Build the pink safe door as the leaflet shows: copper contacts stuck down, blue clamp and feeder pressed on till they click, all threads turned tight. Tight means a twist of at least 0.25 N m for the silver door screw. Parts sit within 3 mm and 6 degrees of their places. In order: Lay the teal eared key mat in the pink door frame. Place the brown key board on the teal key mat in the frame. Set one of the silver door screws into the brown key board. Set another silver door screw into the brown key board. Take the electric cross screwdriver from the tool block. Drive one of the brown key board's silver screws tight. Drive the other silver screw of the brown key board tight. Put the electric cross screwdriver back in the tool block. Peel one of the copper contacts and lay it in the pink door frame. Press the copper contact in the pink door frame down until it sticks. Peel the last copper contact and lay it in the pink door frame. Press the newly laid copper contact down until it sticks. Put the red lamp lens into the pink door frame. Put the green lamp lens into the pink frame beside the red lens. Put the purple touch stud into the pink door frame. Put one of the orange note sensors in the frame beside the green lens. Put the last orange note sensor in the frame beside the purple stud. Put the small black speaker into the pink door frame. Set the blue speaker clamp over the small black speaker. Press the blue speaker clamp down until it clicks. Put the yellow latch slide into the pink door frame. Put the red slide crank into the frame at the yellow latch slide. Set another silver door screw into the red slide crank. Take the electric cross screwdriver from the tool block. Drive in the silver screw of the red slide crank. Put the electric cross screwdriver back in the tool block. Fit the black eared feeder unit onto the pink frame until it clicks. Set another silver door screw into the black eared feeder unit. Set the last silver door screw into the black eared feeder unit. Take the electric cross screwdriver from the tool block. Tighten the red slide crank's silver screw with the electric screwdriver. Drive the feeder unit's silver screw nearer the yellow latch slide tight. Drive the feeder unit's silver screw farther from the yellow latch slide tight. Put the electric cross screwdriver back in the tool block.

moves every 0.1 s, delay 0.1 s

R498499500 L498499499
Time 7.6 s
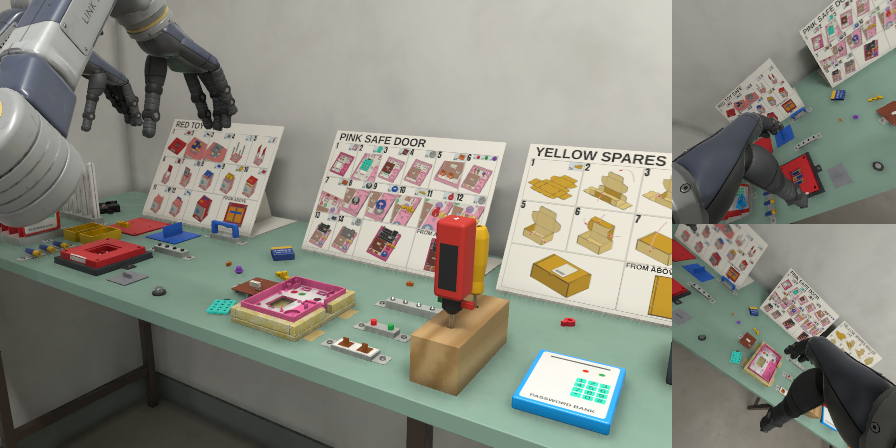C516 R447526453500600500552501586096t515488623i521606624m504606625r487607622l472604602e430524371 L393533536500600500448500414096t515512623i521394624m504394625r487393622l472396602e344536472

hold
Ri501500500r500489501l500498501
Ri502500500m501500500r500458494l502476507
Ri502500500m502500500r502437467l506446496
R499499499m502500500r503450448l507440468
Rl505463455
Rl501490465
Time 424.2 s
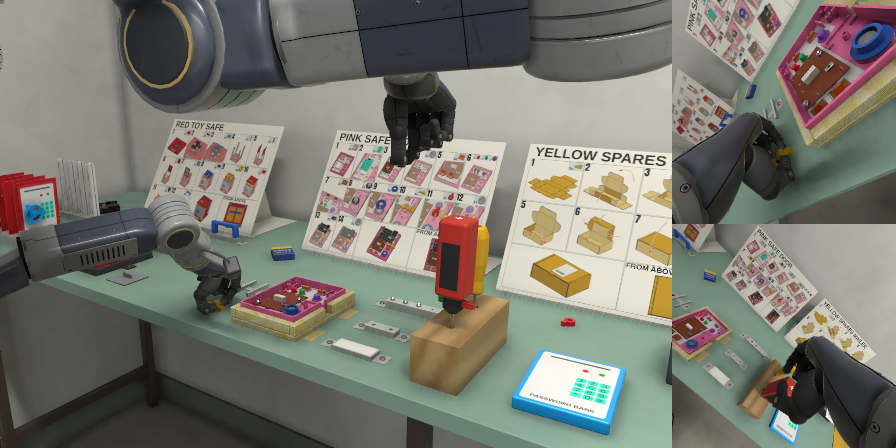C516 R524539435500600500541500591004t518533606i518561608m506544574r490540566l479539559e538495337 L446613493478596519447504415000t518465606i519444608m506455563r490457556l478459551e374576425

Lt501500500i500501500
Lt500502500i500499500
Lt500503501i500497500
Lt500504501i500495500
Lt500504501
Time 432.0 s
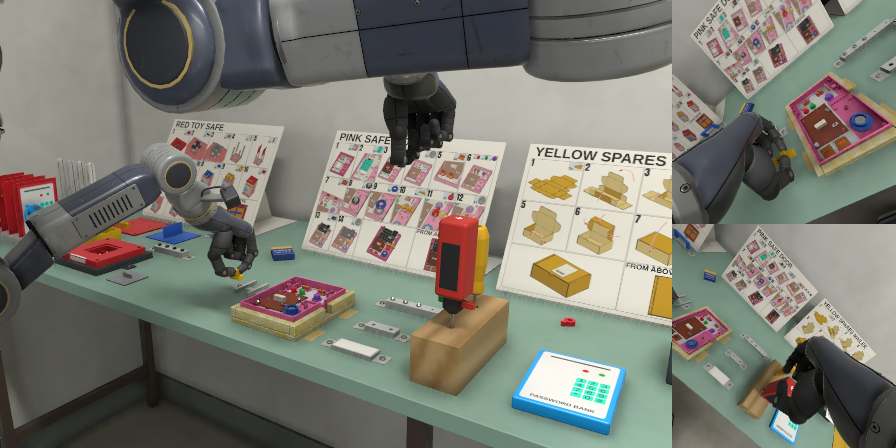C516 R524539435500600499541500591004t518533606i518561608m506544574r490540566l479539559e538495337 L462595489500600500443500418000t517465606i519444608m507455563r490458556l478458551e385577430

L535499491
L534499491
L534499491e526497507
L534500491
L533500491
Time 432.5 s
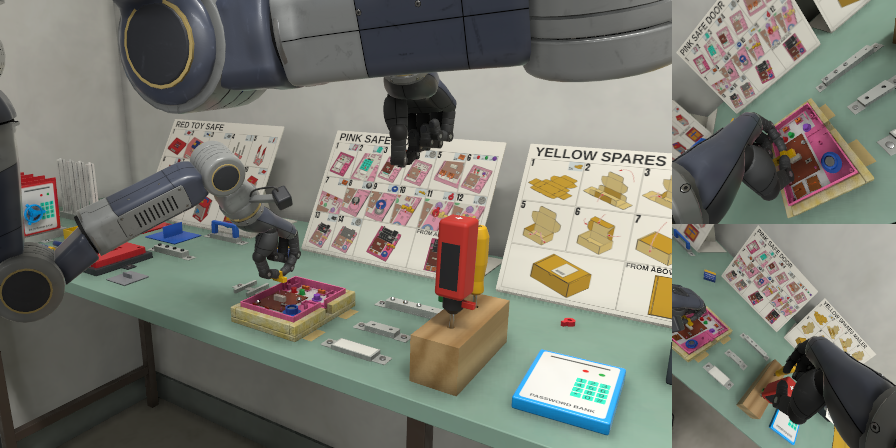C516 R524539435500600499541500591004t518533606i518561608m506544574r490540566l479539559e538495337 L480595484500600500443500418000t517465606i519444608m507455563r490458556l478458551e398576435

L528503493
L521507494
L514510496
L510511497
L507509498
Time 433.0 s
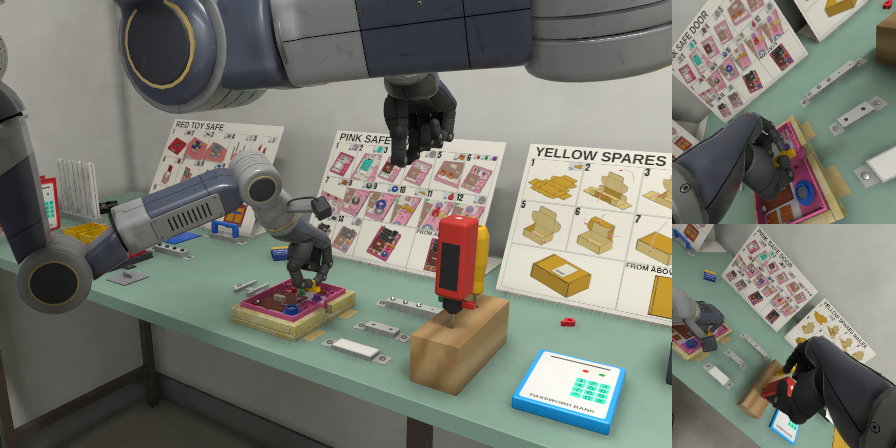C516 R524539435500600500541500591004t518533606i518561608m506544574r490540566l479539559e538495337 L491599482500600500443500418000t517465606i519444608m507455563r490458556l478458551e405574437

L503506499
L501503499
hold
hold
hold
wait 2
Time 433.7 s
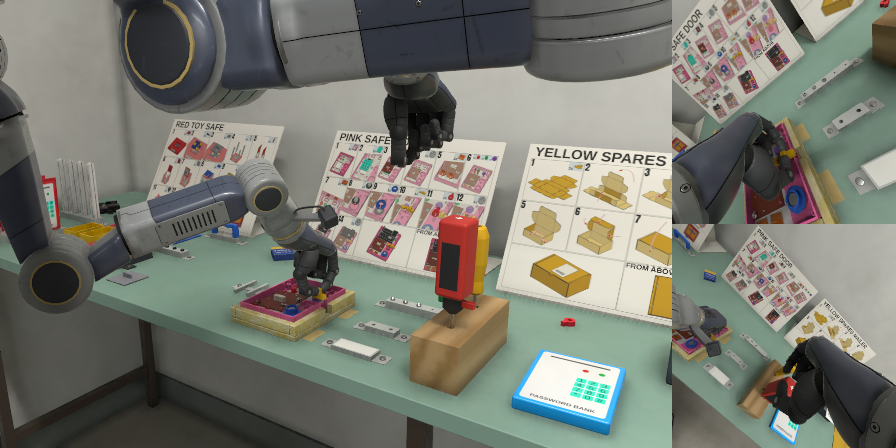C516 R524539435500600500541500591004t518533606i518561608m506544574r490540566l479539559e538495337 L493601481500600500443500418000t517465606i519444608m507455563r490458556l478458551e405574437

hold
hold
L498499500t501494498i501507495r500499499
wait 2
L499499499
hold
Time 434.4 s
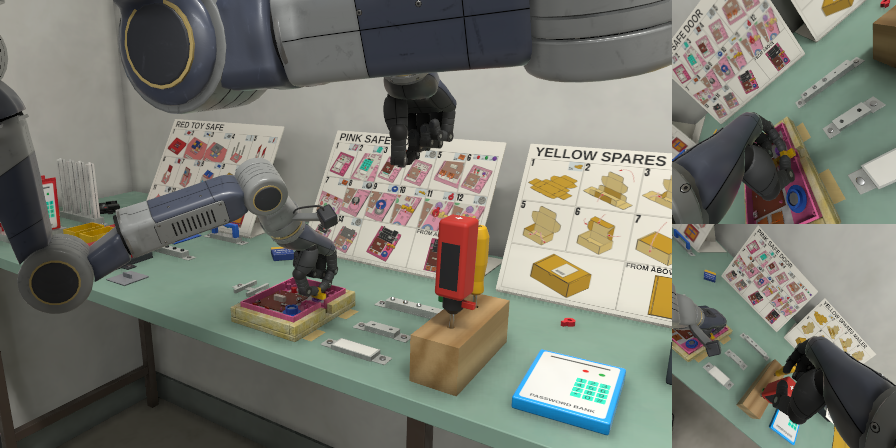C516 R524539435500600500541500591004t518533606i518561608m506544574r490540566l479539559e538495337 L492601481500600500443500418000t518465606i519444608m507455563r490457556l478458551e405574437

hold
L499500500
L499501500
L499502500
hold
L499500500
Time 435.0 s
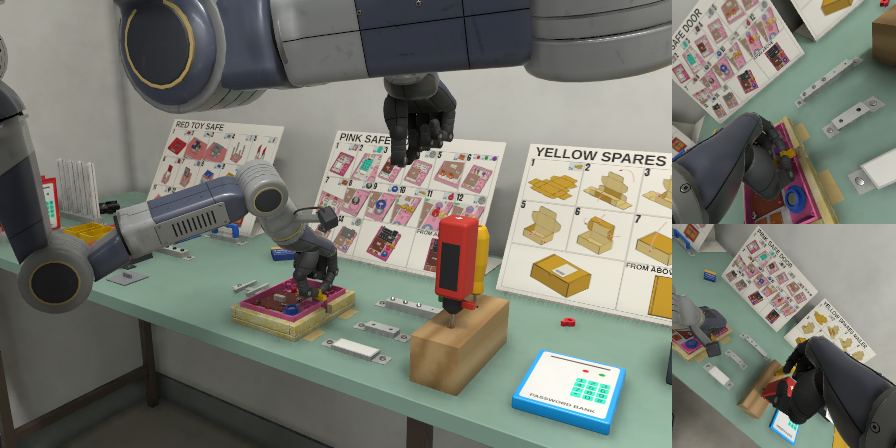C516 R524539435500600500541500591004t518533606i518561608m506544574r490540566l479539559e538495337 L493602481500600500443500418000t518465606i519444608m507455563r490457556l478458551e405574437

hold
hold
L499500500
hold
L500500500
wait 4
L498500500
hold
L499500500
L499501500
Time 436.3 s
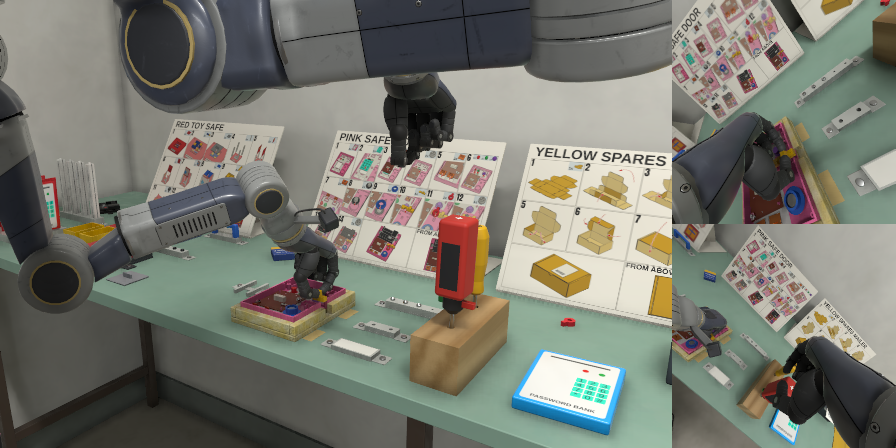C516 R524539435500600500541500591004t518533606i518561608m506544574r490540566l479539559e538495337 L493602481500600500443500418000t518465606i519444608m507455563r490457556l478458551e405574437

hold
L498501500
hold
L499500500
hold
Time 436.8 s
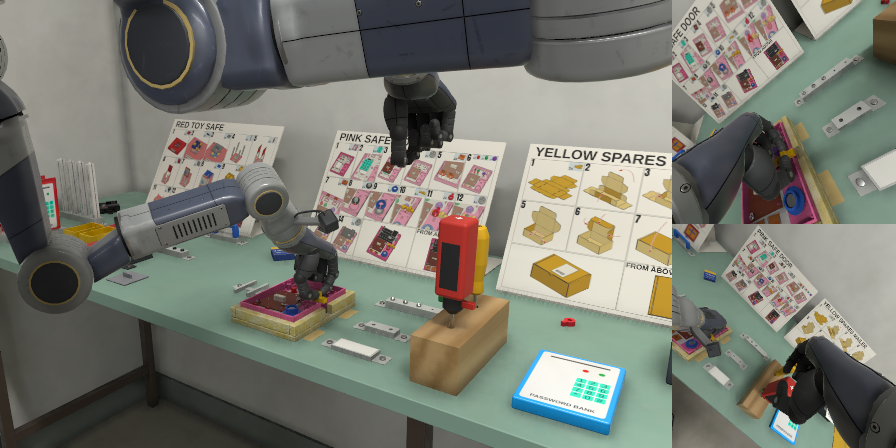C516 R524539435500600500541500591004t518533606i518561608m506544574r490540566l479539559e538495337 L493603482500600500443500418000t518465606i519444608m507455563r490457556l478458551e405574437

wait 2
L499500500
L499501500
L499502499
L499503499
L499503499
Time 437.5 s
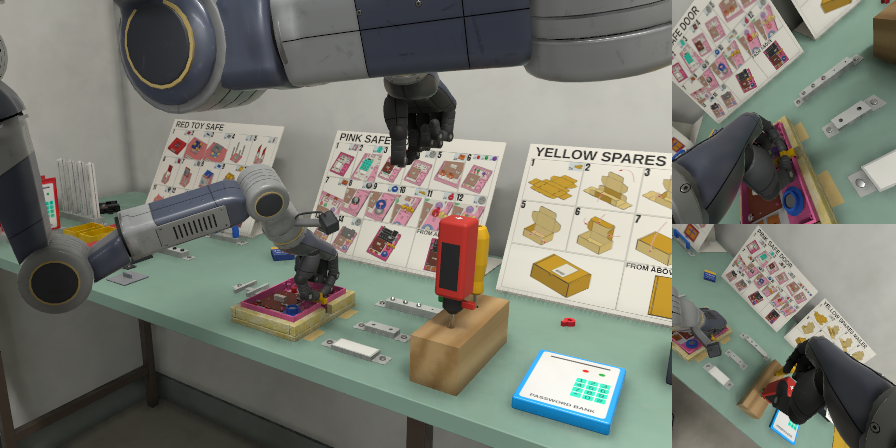C516 R524539435500600500541500591004t518533606i518561608m506544574r490540566l479539559e538495337 L493604481500600500443500418000t518465606i519444608m507455563r490457556l478458551e405574437

L498502500
L498502500
L499503500
hold
L499504500
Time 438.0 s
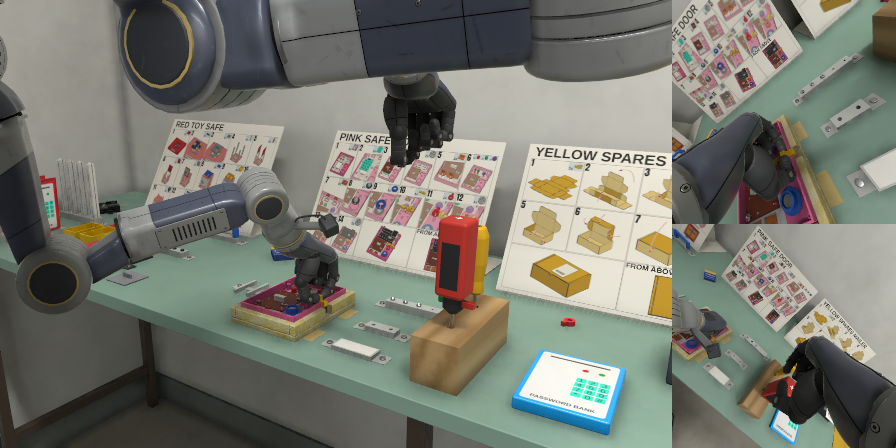C516 R523539435500600500541500591004t518533606i518561608m506544574r490540566l479539559e538495337 L493605481501600500443500418000t518465606i519444607m507455563r490457556l478458551e405574437

hold
L498505500
hold
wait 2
L498502500499500499500
L498501501498500498500
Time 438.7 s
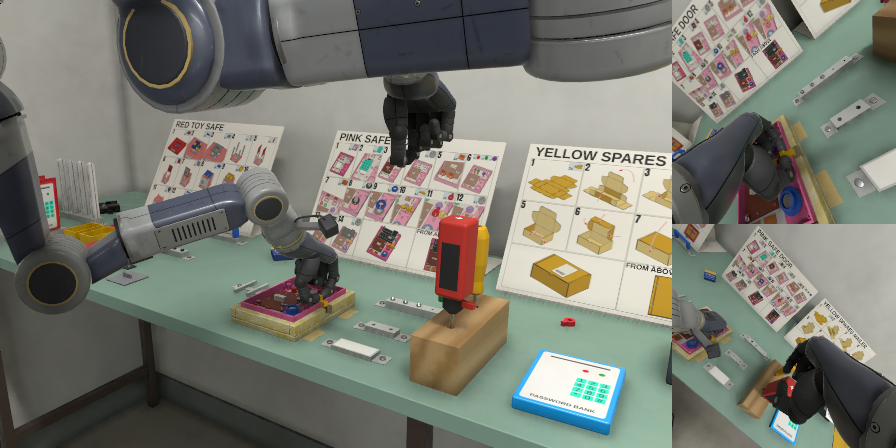C516 R524539435500600500541500591004t518533606i518561608m506544574r490540566l479539559e538495337 L493605481502600499443500418000t518465605i519444607m507455563r490457556l478458551e404574437

L497501501497500496500
L497501501497500495500
L497502501497500496500
L498501500497500496500
hold
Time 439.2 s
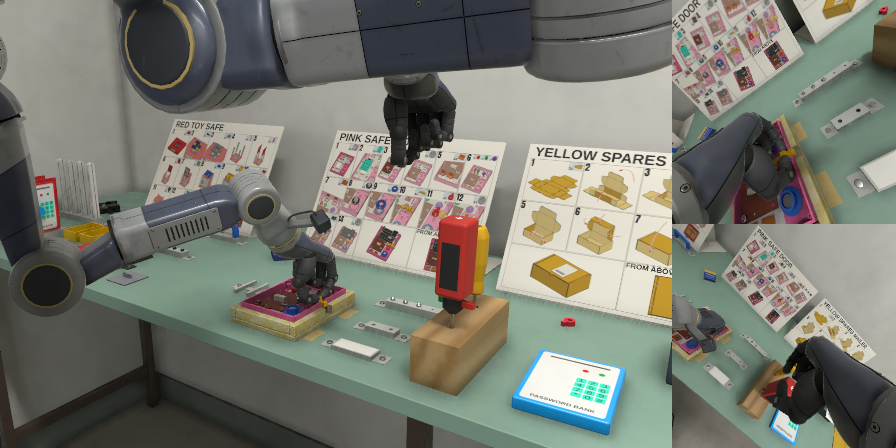C516 R523539435500600500541500591004t518533606i518561608m506544574r490540566l479539559e538495337 L493605482508599494443500418000t518465606i519444607m507455563r490457556l478458551e401575436

hold
hold
Lt501497499i501504498
Lt500500499i500501500
Lt500502500i500498500
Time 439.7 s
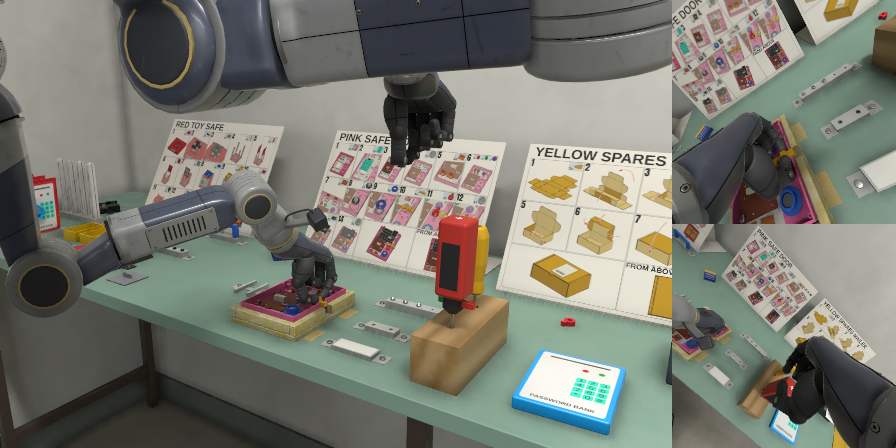C516 R524539435500600500541500591004t518533606i518561608m506544574r490540566l479539559e538495337 L493605482510599493443500418001t518466606i519444607m507455563r490457556l478458551e401575436

Lt500502500i500497500
Lt500502500
hold
Lt500499500
L499500500
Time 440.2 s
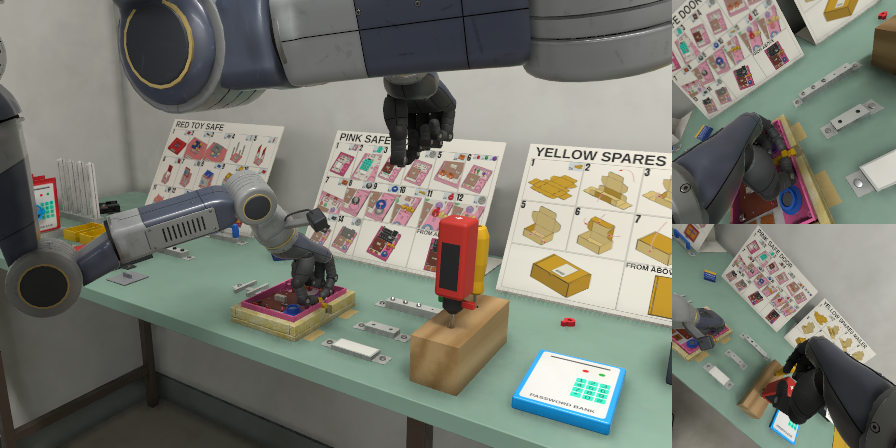C516 R524539435500600500541500591004t518533606i518561608m506544574r490540566l479539559e538495337 L493605482510599493443500418003t518467606i519442607m507455563r490457556l478458551e401575436

Li499499501
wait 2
Li500499500
hold
L499499500
L499498500
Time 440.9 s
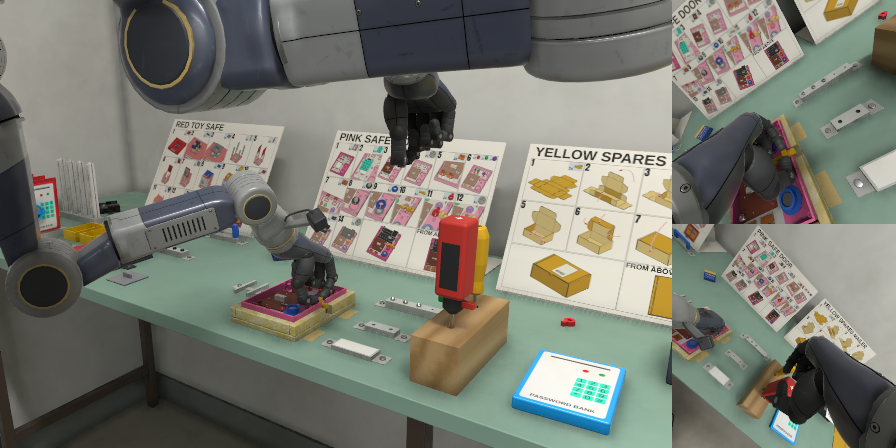C516 R524539435500600500541500591004t518533606i518561608m506544574r490540566l479539559e538495337 L493605482510599493443500418003t518467606i518441607m507455563r490457556l478458551e401575436

L499496500
L499493500i500499500m500501503r500501502l500501501
L499489500m500501506r500503503l501502505
L499483499m500500506r500502506l500501504
L499478499m500500506r500501504l501502504
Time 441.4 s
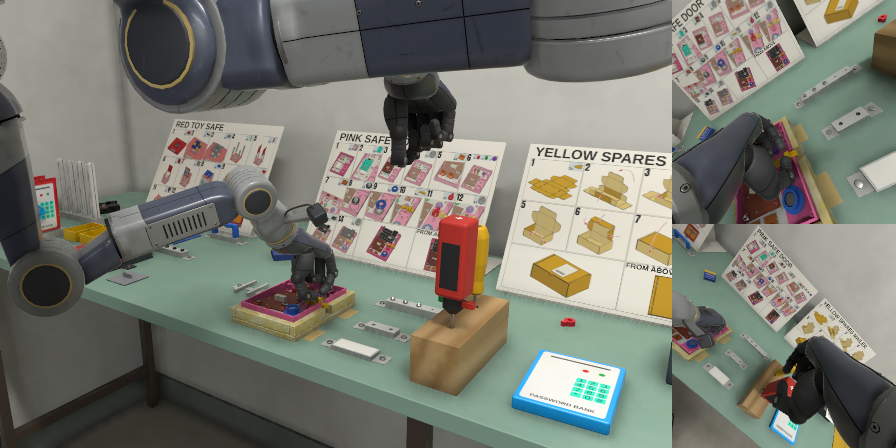C516 R524539435500600500541500591004t518533606i518561608m506544574r490540566l479539559e538495337 L493601482510599493443500418003t518467606i518440607m507456568r490460559l478460554e402575437

L499482500m500500505l500501504
L499490500m500500502r500500502l501501504
L499496500m500500502r500500502l500499503
Lm500500502r500500502l501500502
Lr500500502l500500501
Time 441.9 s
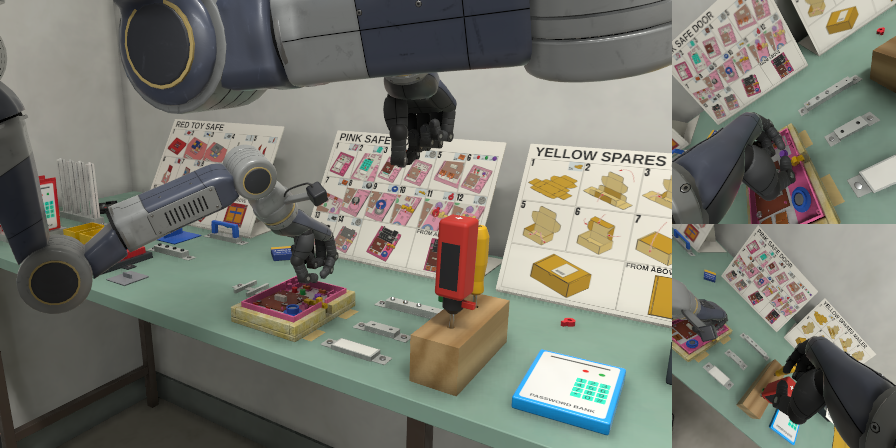C516 R524539435500600500541500591004t518533606i518561608m506544574r490540566l479539559e538495337 L493596482510599493443500418003t518467606i518440607m507457573r490460564l479461559e404574437

Lr500500502
Lr500500502
hold
L497498500
L490492503500501500500
L480487507501502501500
L468488511501502502500
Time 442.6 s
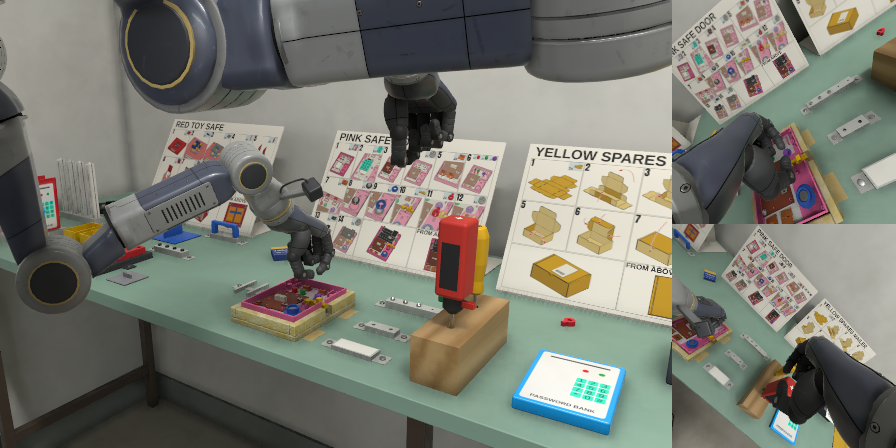C516 R524539435500600500541500591004t518533606i518561608m506544574r490540566l479539559e538495337 L489592483509599494442500419003t518467606i518440607m507457574r490460566l478461560e403575437

L459492514501503502500
L455493516501503501500
L454493516501503501500
L455493516502503502500
L455494515502503502500
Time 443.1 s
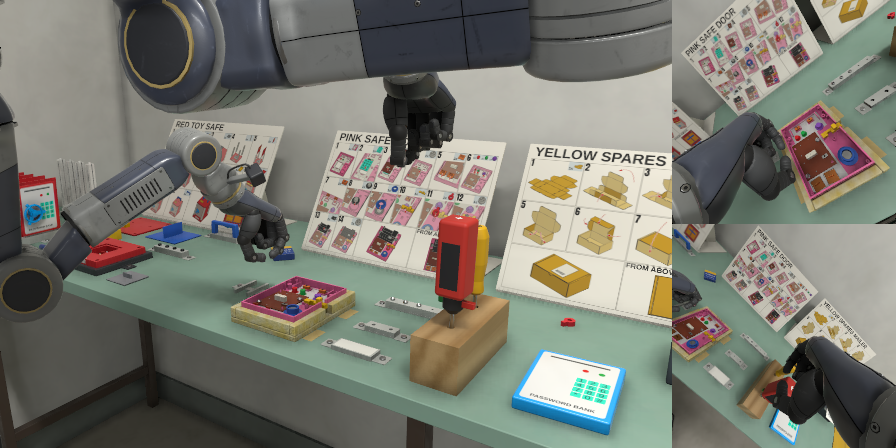C516 R524539435500600500541500591004t518533606i518561608m506544574r490540566l479539559e538495337 L463588493505600497437501422003t518467606i518440607m507457574r490460566l478461560e391577434

L455494515501503502500
L455494516501503502500
L455494516501503502500
L455494516501503502500
L455493516501503502500
